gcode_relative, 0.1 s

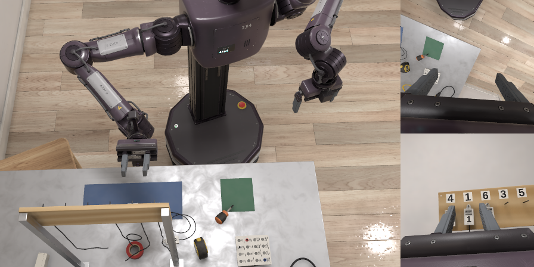R 538 -459 565, 83 -26 50, -30 -95 0, 45. L 467 123 474, 0 0 -100, 0 100 0, 110. Base. Camera 1036 -452 1713, -42 15 -89, 34 94 0

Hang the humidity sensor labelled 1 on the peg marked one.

M2
